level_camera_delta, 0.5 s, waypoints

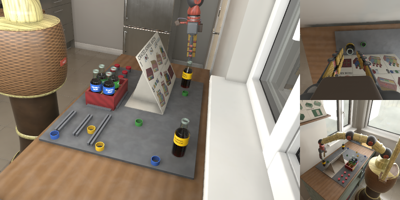R 261 439 1188, 10 99 -2, -23 0 -97, 48. Base. Camera 649, 5 53 85, 100 -9 0

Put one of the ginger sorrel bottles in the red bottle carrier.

R501519499 B500500500
